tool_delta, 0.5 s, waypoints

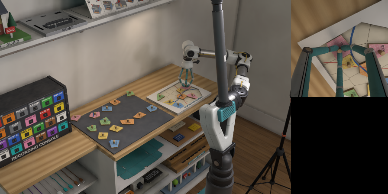R 286 1300 2239, 0 100 0, -16 0 -99, 9, tips 0 -10 199, 9 6 199, -10 7 199. Base. Camera 1332, 0 53 85, 100 0 0

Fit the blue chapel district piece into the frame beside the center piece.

R498503485500500500521t500488500i510506500m491505500
